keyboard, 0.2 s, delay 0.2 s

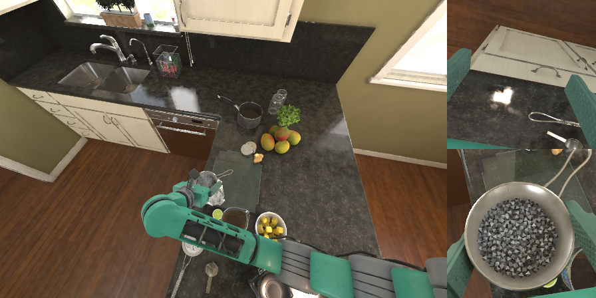R -62 582 205, 39 70 60, 92 -25 -31, 88. L -383 619 -265, -1 100 2, 24 -2 97, 104. Base. Head -37 58. Camera 1721, 0 85 52, 100 0 0

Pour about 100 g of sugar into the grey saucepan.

R> x28 B 25 -27 3.2
